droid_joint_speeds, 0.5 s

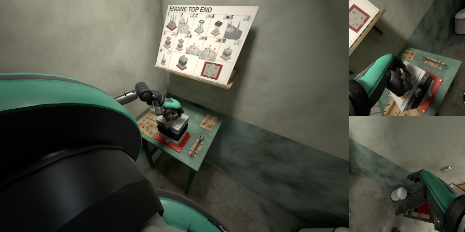R joints 18 73 28 112 78 -103 14, 377 -440 493, 0 0 -100, 100 0 0, 96, tips 15 -12 123, 21 106 124, 4 106 125, -13 107 122, -28 104 102. L joints -40 56 32 132 64 -56 -2, 355 331 214, 6 -3 -100, -93 35 -7, 5, tips 18 -32 107, 18 -60 108, 6 -44 67, -10 -41 60, -21 -41 54. Torso joints 406. Base. Head 43 45. Camera 62 55 641, 51 48 -71, 68 -73 -1

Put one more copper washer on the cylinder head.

[0.00, -0.01, 0.02, 0.01, 0.00, -0.01, 0.00, 0.00, 0.000, 0.000, 0.000, 0.000, 0.000, 0.000, 0.000, 0.000, 0.000, 0.000, 0.000, 0.000, 0.000, 0.000, 0.000, -0.03, -0.04, -0.03, 0.00, -0.05, 0.04, -0.02, 0.98, 0.000, 0.000, 0.000, 0.000, 0.000, 0.000, 0.000, 0.000, 0.000, 0.000, 0.000, 0.000, 0.000, 0.000, 0.000, 0.000, 0.000, 0.000, 0.000, 0.00, 0.00]
